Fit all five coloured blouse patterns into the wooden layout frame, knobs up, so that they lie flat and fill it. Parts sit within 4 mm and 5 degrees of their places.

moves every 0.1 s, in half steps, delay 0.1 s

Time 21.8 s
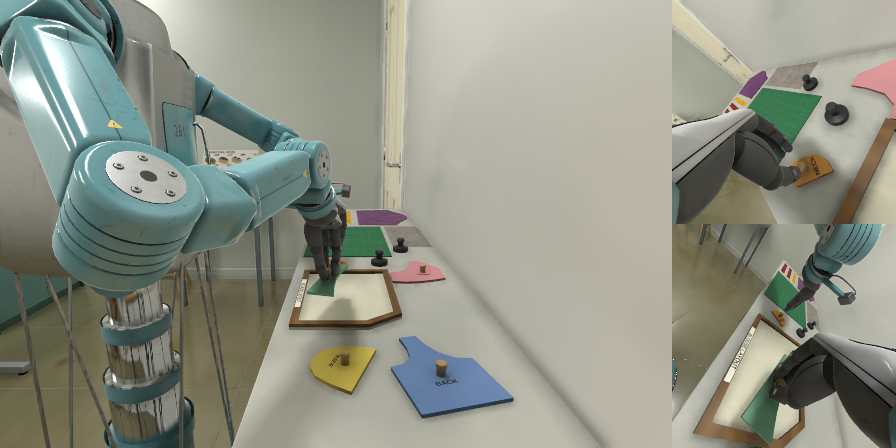C513 R494559414507600499523499597008t515534625i521557626m504557625e460515325 L500565483500600500463500407024t515472624i521434626m504434625e461503523

R472508506501462499500
R475514506500464500500
R480528503500472500500
R486538503500480500500
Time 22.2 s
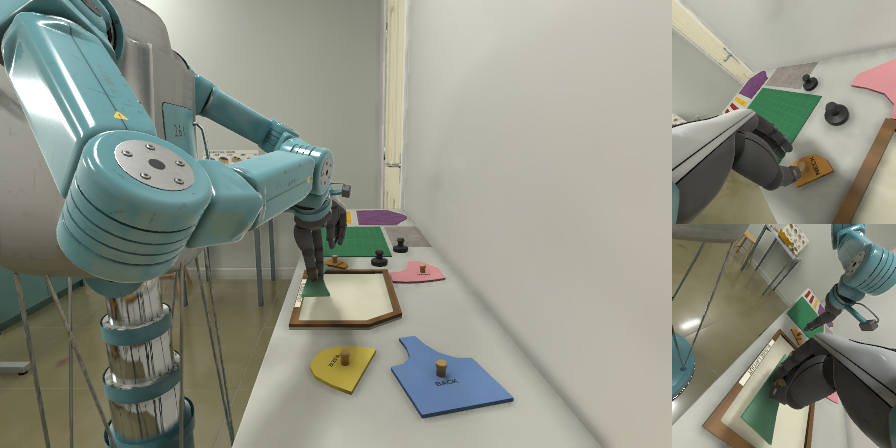C513 R489561416507600502496499600008t515534625i521557626m504557625e461514325 L500565483500600500463500407024t515472624i521434626m504434625e461503523

R490538501500488500500
R496530501
R500516500
R500506500
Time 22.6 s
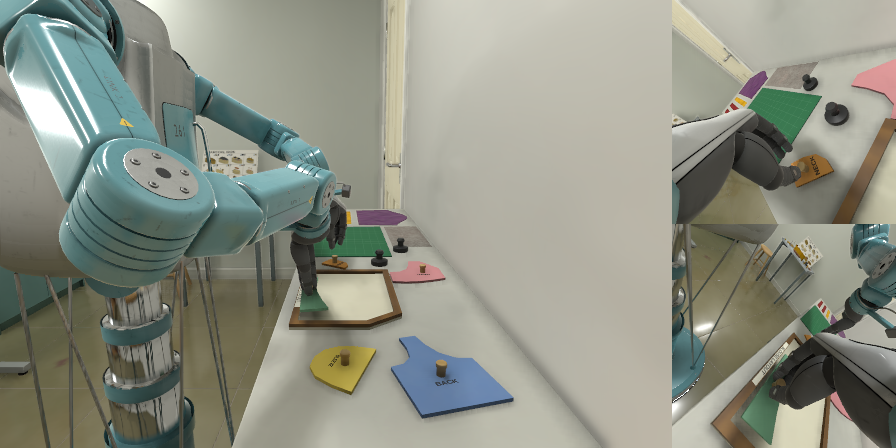C513 R487568416507600502489498599008t515534625i521557626m504557625e460516327 L500565483500600500463500407024t515472624i521434626m504434625e461503523

hold
hold
hold
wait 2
R501504499496504499500 L499514499
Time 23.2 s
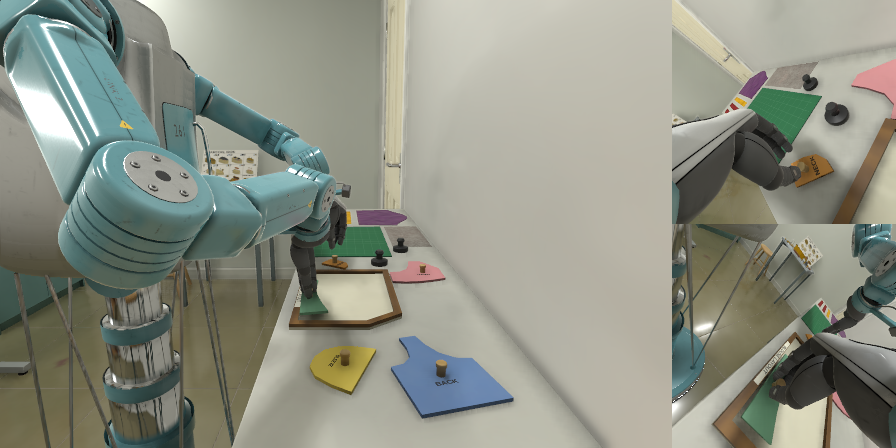C513 R487569416507600502489499599008t515534625i521557626m504557625e460516327 L500565483500600500463500407024t515472624i521434626m504434625e461503523

R503506497491508497500 L499530499
R501508499491506497500 L499536499
R501506499496504499500 L499534499
R500508500497502500500 L499528499
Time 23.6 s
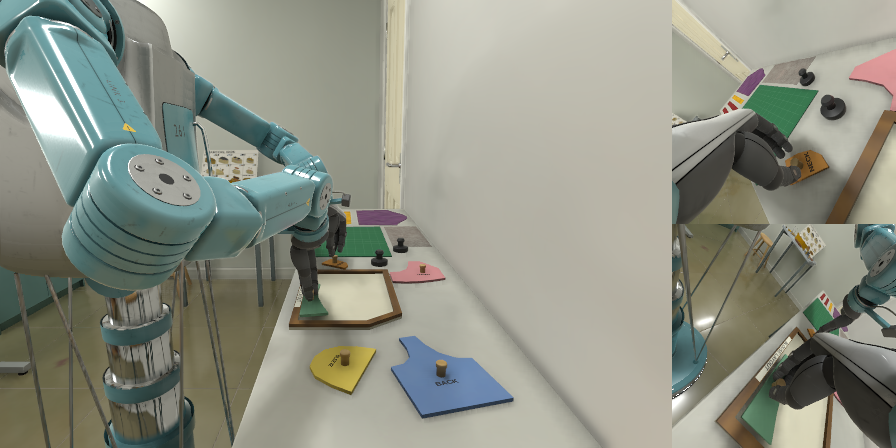C513 R487570416509600497493504600008t515534625i521557626m504557625e460517328 L499572482500600500463500407024t515472624i521434626m504434625e460506522

R500510500 L500522500
R500510500
L500504500
R497502497
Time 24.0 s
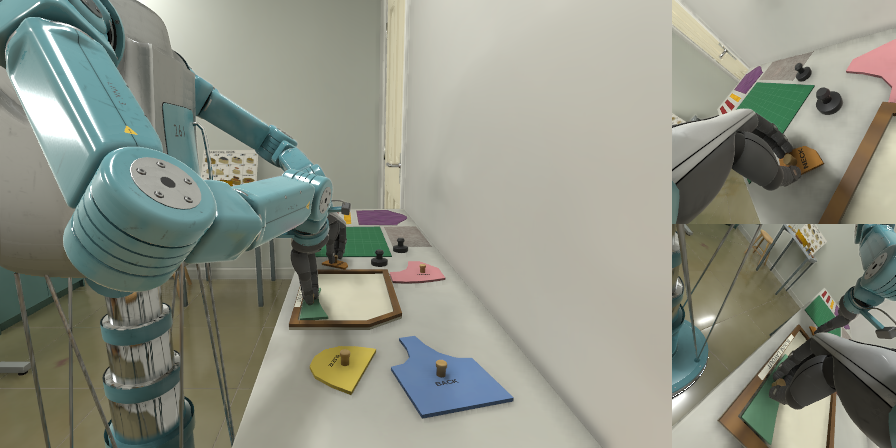C513 R487572415509600496494504600008t515534625i521557626m504557625e460517328 L499574482500600500463500407024t515472624i521434626m504434625e460507521

R494500497
R497504497499500504500
R500506500496500507500
R504506501494500509500
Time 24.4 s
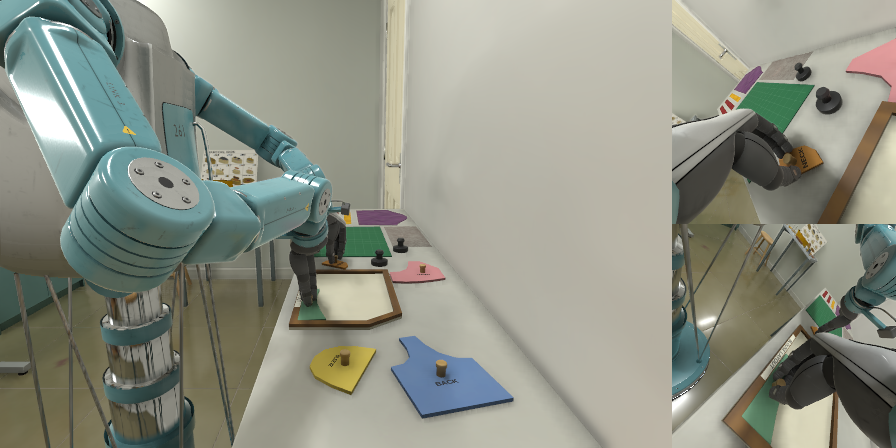C513 R487573415506600495493505600008t515534625i521557626m504558625e460517328 L499575482500600500463500407024t515472624i521434626m504434625e460507521

R504506501496500510500
hold
R500502500
hold
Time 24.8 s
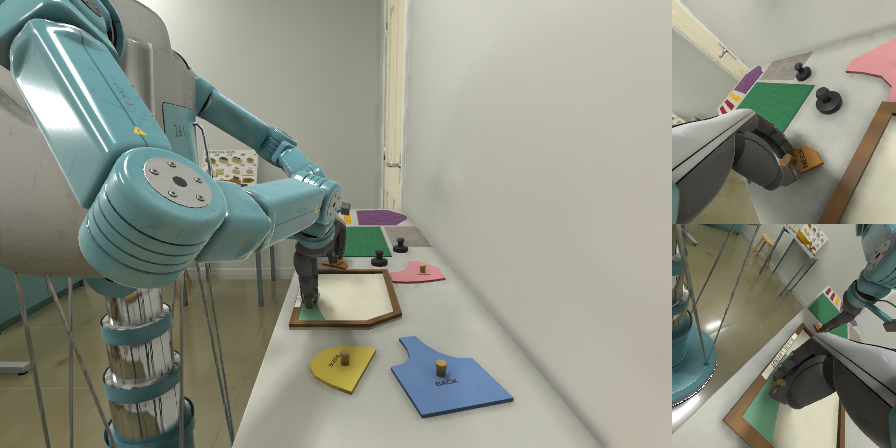C513 R487573415502600493493507600008t515534624i521557626m504558625e462517330 L499575482500600500463500407024t515472624i521434626m504434625e460507521

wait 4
Rt501502499i500499499m500499500 Lt500495500i500506500m500505500
R500498500t501500500i500499500m500499500
R500494500t500499500i500501500m500501500 Lt500495500i500506500m500505500
Rt500498500i500502500m500502500 Lt500496500i500506500m500505500
R501496501t500498500i500503500m500503500 Lt500496500i500506500m500505500
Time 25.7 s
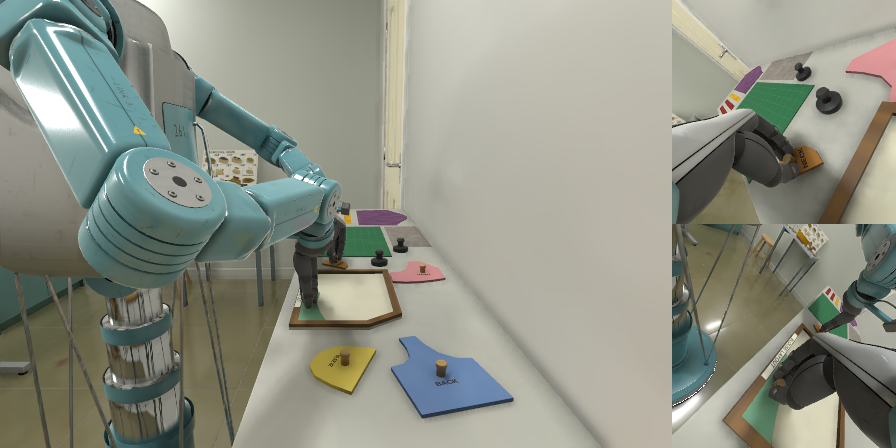C513 R487573415502600493493507600010t515533625i521558626m504558625e462517330 L499575482500600500463500407013t515468624i521440626m504439625e460507521

Rt500497500i500503500m500504500 Lt500496500i500507500m500505500
Rt500494500i500508500m500507500 Lt500501500i500501499m500505500
Rt500496500 Lm500505500
L500500500t500496499i500505498m500501499
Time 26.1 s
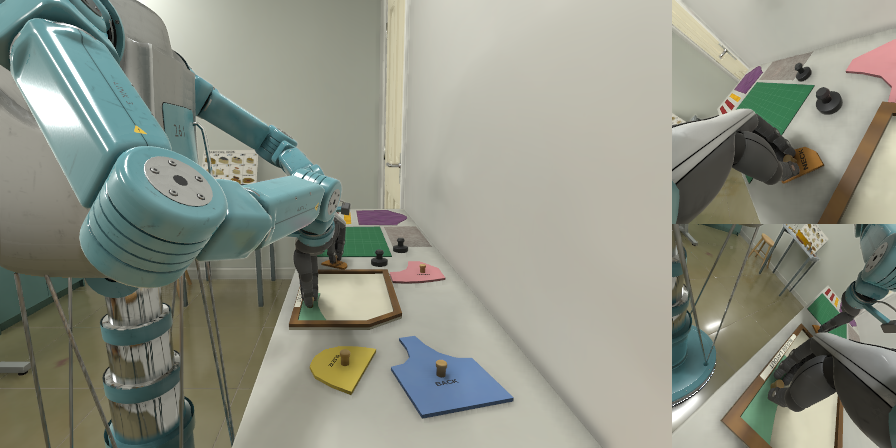C513 R487572415502600493493507600020t515529625i521563626m504564625e462517330 L499574482500600500463500407009t515468625i521443626m504444626e460507521

Lt501493498i500507499
hold
Lt501494499i499505499
Li499504499
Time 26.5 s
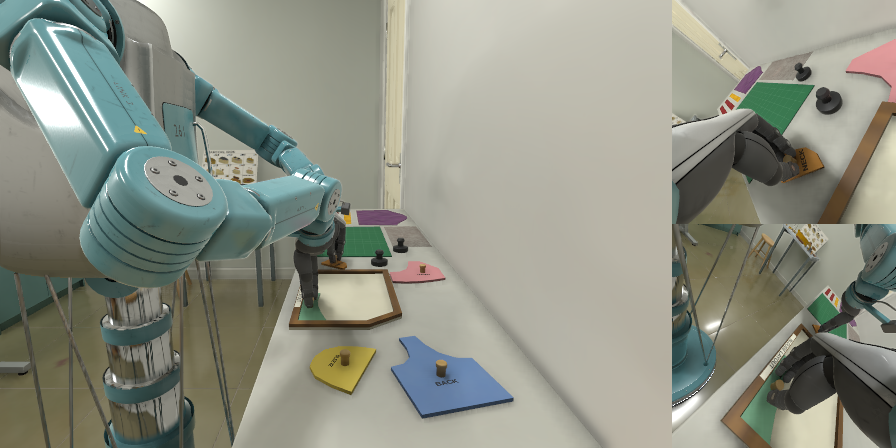C513 R487572415502600493493507600024t515528624i521567626m504566625e462517330 L499574482500600500463500407008t515467624i522445626m504444625e460507521

R500490500 L500488500
R500474500 L500468500
R507452493 L501448499500506500500e510474513
R518432482500502500500 L504432496500514500500e513464518
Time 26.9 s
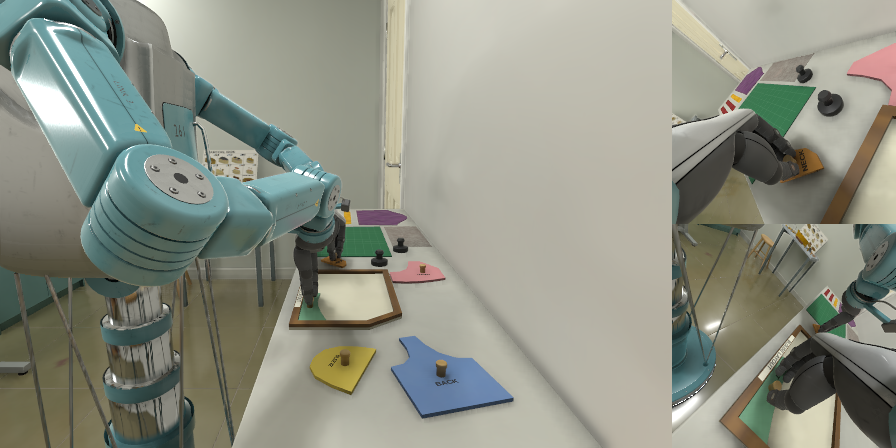C513 R487569415502600493493507600024t515527624i521567626m504566625e463515329 L499570482500600500463500407008t515467625i521445627m504444625e460504523

R537438460i500499500 L507436490500524500500e511464517
R558466439501502501500 L510460487501532499500e506472514
R572490425503504503500 L510484487501538499500e501478513
R576498423 L510496487500538500500
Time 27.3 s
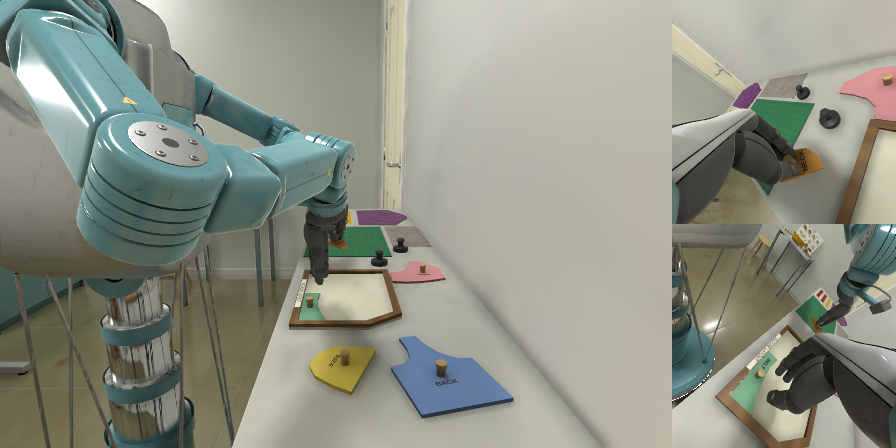C513 R496559405501600494495506600024t515527624i521566626m504566625e464508322 L501559480501600500446501416008t515467625i521445627m504444625e462498526

R576500423503504500500 L510498487499538499500
R576500423503504500500 L510500487499538499500
R576500420503506500500 L511500486500538497500
R576498420 L511500486500540497500
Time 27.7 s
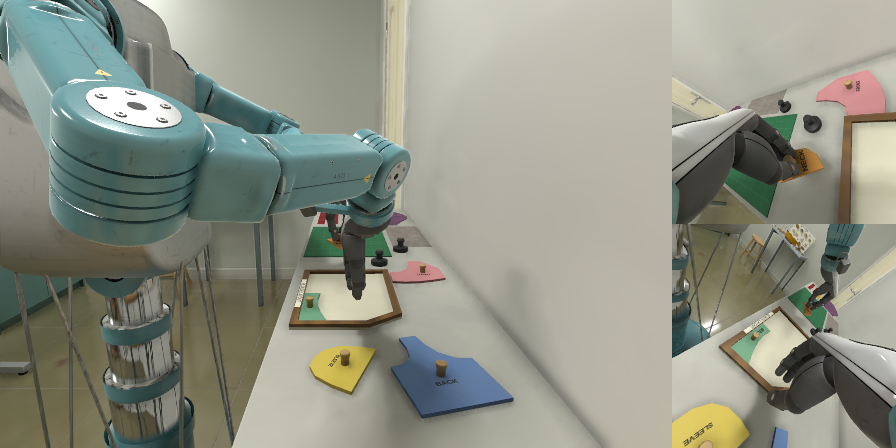C513 R512558389500600497498503600024t515527625i521566626m504566625e463504318 L503559477501600500425501434008t515467625i521445627m504444625e461496529

R575500422500504500500 L510500487499540499500e496480518
R576500423501504499500 L510500487499538499500
R569506427503504500500 L511500489499538499500
R560512436 L510500487499538499500
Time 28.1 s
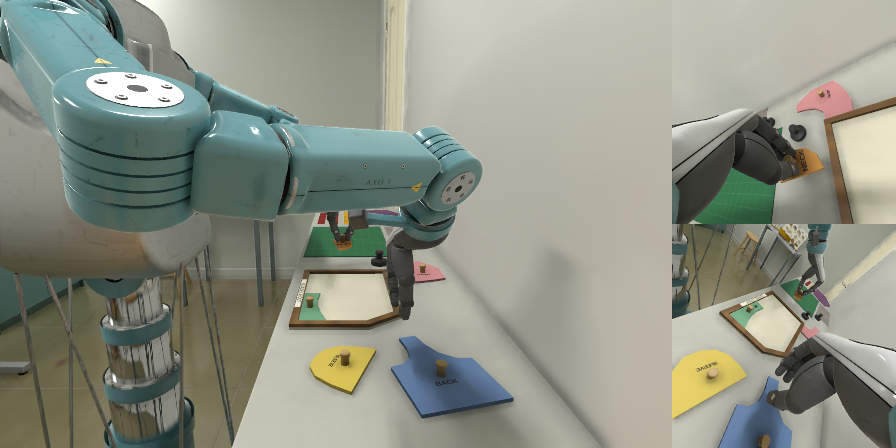C513 R527558372500600499501501600024t515527625i521566626m504566625e467502320 L505559474503600499409502458008t515467625i521445627m504444625e460492533

R541522456500502500500 L510500487499538499500
R521528479 L510500487499538499500
R507524493 L511500489499538499500e494480514
L513498487499540499500
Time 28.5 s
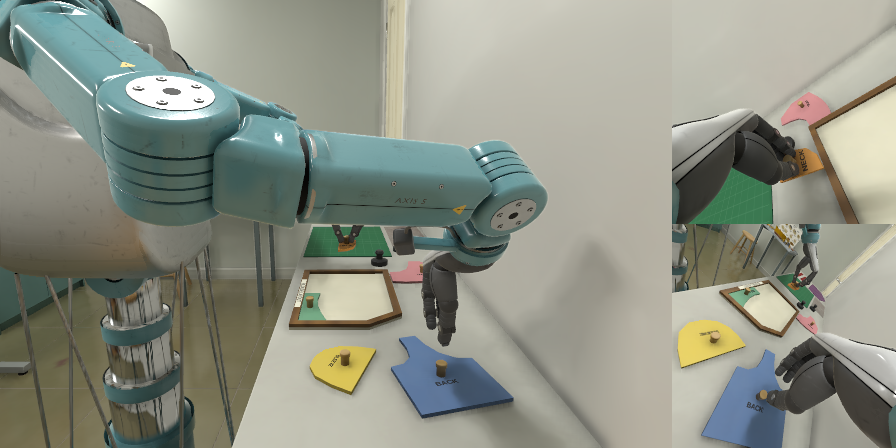C513 R534563364500600500502500600024t515527625i521566626m504566625e470503324 L507559472503600497401502485008t515467625i521445627m504444625e458489536

L511500486499540499500
L510500487499538499500
L510500487499538499500
L511500489497538500500
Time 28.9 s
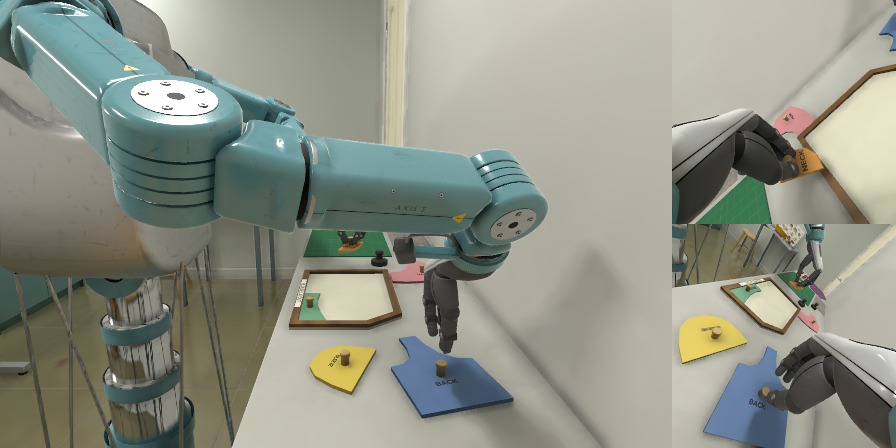C513 R534564364500600499502501600024t515527625i521566626m504566625e470503324 L509559469503600496401503514008t515467625i521445627m504444625e458486538

L511500489497538500500
L510500487497538500500e508474500
L511498486499538499500
L511500486499538499500
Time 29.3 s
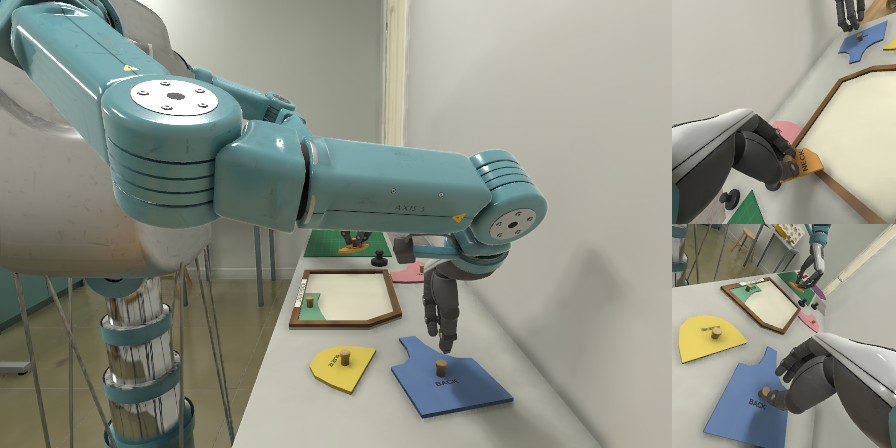C513 R534564364500600499502501600024t515527625i521566626m504566625e470503324 L512559466502600494409504541008t515467625i521445627m504444625e459481538

L510500487499540501500
L510500487499540501500
L511500486497538500500
L508502483497540500500
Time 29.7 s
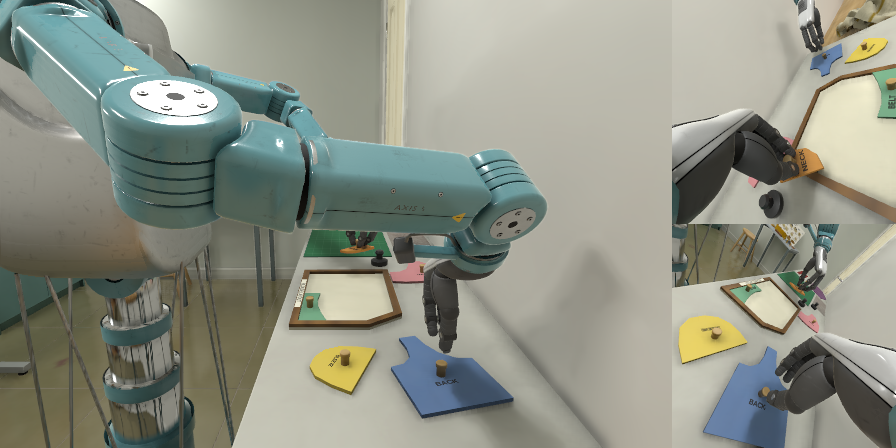C513 R534564364500600499502501600024t515527625i521566626m504566625e470503324 L514559463500600493424505565008t515467625i521445627m504444625e464473534

L511500489499532499500
L514496494500520497500
Re499500501 L507498496500512500500e525454446
L501498496499510501500e513478470
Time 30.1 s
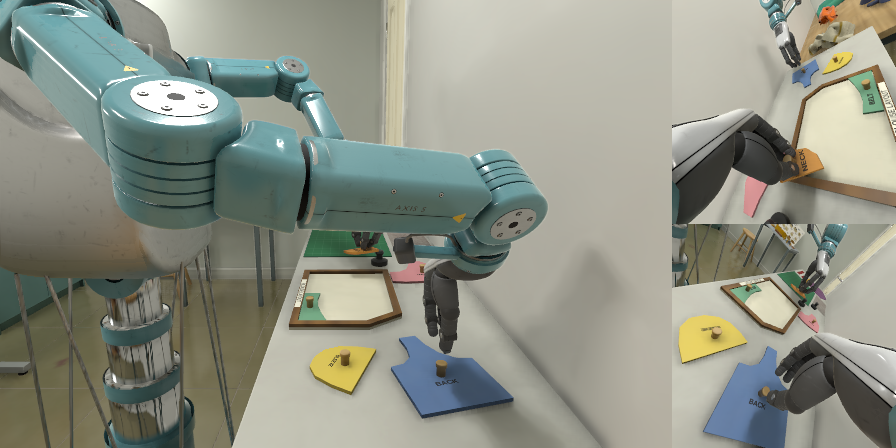C513 R534564364500600499502501600024t515527625i521566626m504566625e470503324 L516559461499600492439506579008t515467625i521445627m504444625e472459521

L500500497500512503500e506496486
L500502497501512501500
L501502496500510500500
R500502500 L504502493500514500500e506508491
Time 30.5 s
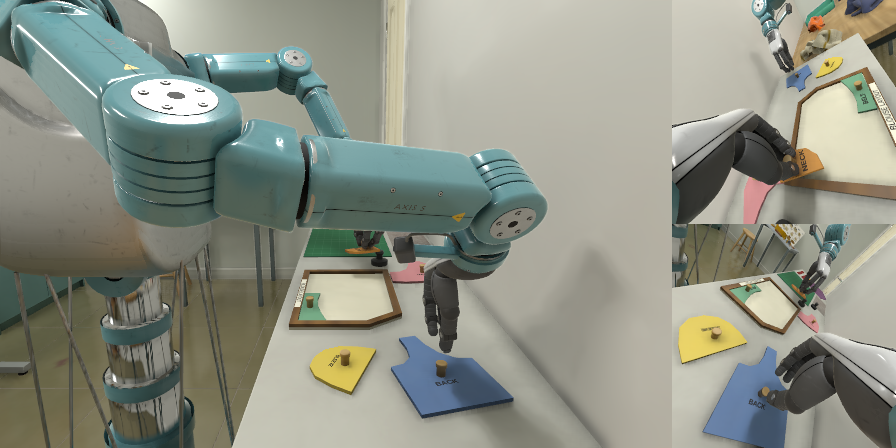C513 R534564364500600499502501600024t515527625i521566626m504566625e470503325 L516559460498600492446505584008t515467625i521445627m504444625e473459518

L508500491499526501500e508512486
L510502487499536501500e510518482
L510506487497538500500
L508518489497534500500
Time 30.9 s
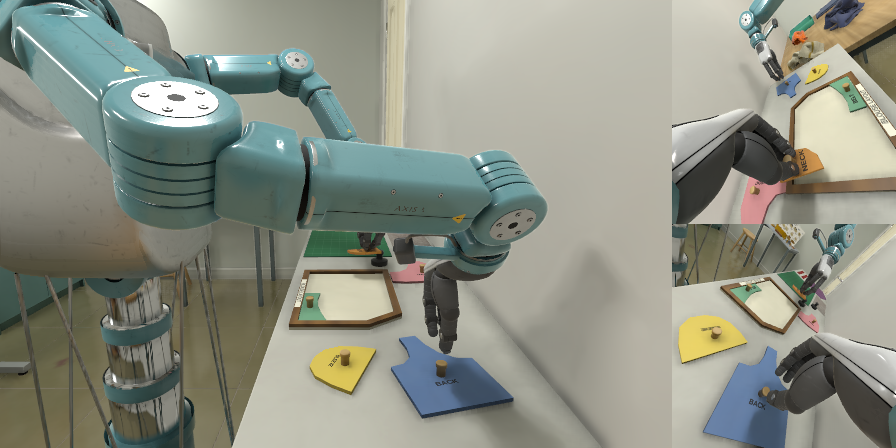C513 R534564364500600499502501600024t515527625i521566626m504566625e470503325 L518560458496600492464506593008t515467625i521445627m504444625e475463514

L508532491500528500500e510550479
L506540491500520500500e506556486
Re501494496 L503538497e501546493
L500528500e500530497
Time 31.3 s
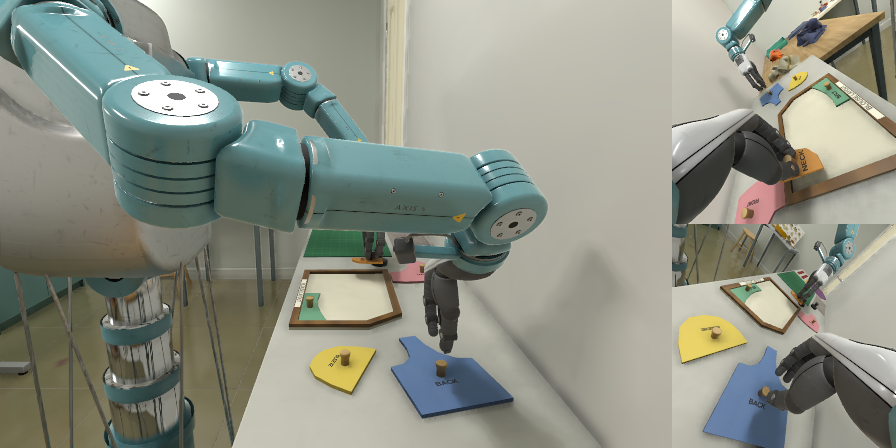C513 R534564364500600499502501600024t515527625i521566626m504566625e470503324 L519566456494599492481507598008t515467625i521445627m504444625e476473511

Le500514500
hold
hold
hold
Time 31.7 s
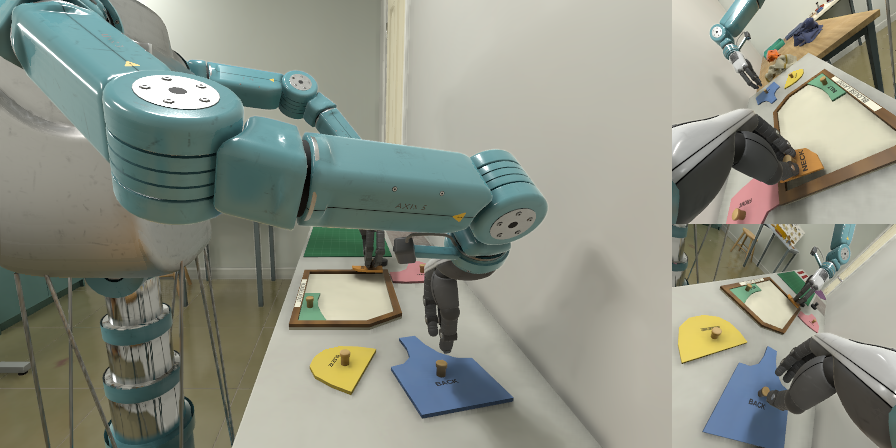C513 R534564364500600499502501600024t515527625i521566626m504566625e470502324 L519569456494599492481507598008t515467625i521445627m504444625e476474511

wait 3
R500516500 L503504500501496504500
R501534499 L503508503500490508500
R501542499 L503508503500490508500e499512501
R501538499 L501506504500492506500e497512506
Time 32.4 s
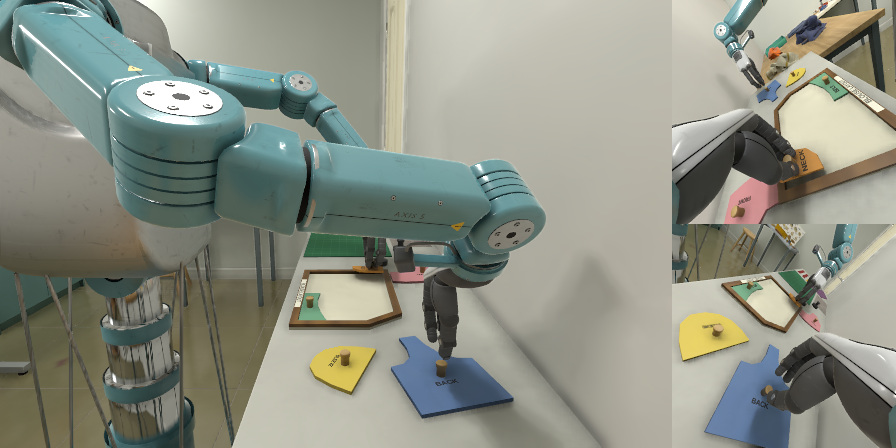C513 R534568364500600499502501600024t515527625i521566626m504566625e471505327 L519570456490599492476506597008t515467625i521445627m504444625e476476511

R499530499 L501508501
R499522499 L500510500
R500514500 L499508499e496512504
L500504500e496510507
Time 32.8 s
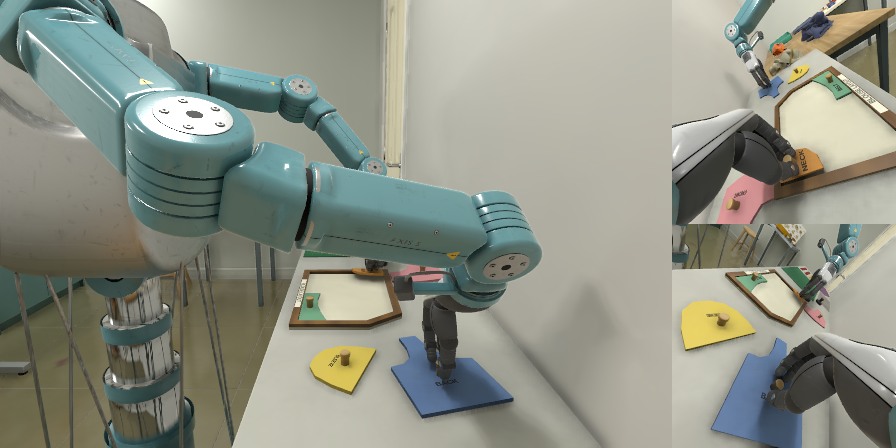C513 R534574363500600499502501600024t515527625i521566626m504566625e471506329 L519571457489599492474505596008t515467625i521445627m504444625e476478511

L504502504e497510506
L507502507e497508503
L504504504506500497500
L500508500511500494500
